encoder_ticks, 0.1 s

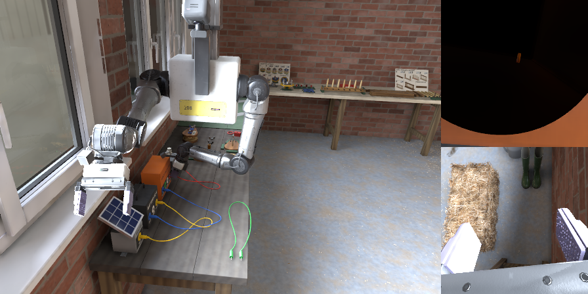R joints 71 -2 -18 44 13 -69 5, 825 -114 491, 70 12 -71, 18 -98 1, 94. L joints 0 -2 -109 93 -7 -73 21, -81 -182 62, 0 -39 -92, -100 0 0, 13. Torso joints 521. Base. Camera 1369 198 919, -91 -8 -42, -10 99 3
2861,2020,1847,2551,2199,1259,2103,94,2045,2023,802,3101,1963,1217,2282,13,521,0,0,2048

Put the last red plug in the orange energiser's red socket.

2861,2023,1848,2554,2199,1258,2101,94,2042,2005,806,3084,1964,1229,2280,0,521,0,0,2048
